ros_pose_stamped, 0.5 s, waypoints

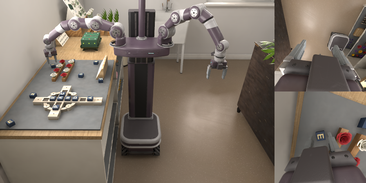R -18 -769 71, -24 -12 -96, -47 88 1, 50. L 397 502 161, 0 0 -100, 0 -100 0, 94. Base. Camera 1763 -27 932, -84 0 -55, -1 100 0
right_pose: {position: {x: -0.0184, y: -0.7685, z: 0.0707}, orientation: {x: 0.238, y: -0.961, z: 0.029, w: 0.134}}
right_gripper: {position: 0.0497}
left_pose: {position: {x: 0.3974, y: 0.5019, z: 0.1608}, orientation: {x: 1.000, y: 0.000, z: -0.001, w: 0.000}}
left_gripper: {position: 0.0940}
base: {forward: 0.0000, left: 0.0000, turn_left: 0.000}

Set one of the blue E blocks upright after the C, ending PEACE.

right_pose: {position: {x: -0.0175, y: -0.7683, z: 0.0426}, orientation: {x: 0.238, y: -0.962, z: 0.029, w: 0.134}}
base: {forward: 0.0002, left: 0.0000, turn_left: 0.000}
